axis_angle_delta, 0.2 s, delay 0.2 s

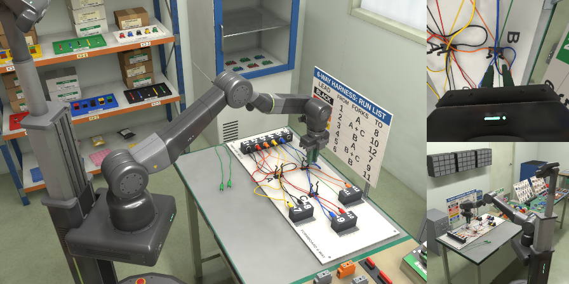R 638 445 74, -1 0 -100, 73 68 0, 18. Base. Camera 559 -887 1054, -19 80 -56, 98 21 -4

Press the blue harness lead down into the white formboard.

position: 0.0 0.0 -0.4; rotation: 0.39 -0.51 -0.76 0.1; gripper: 0.0
base: 0.0 0.0 0.0
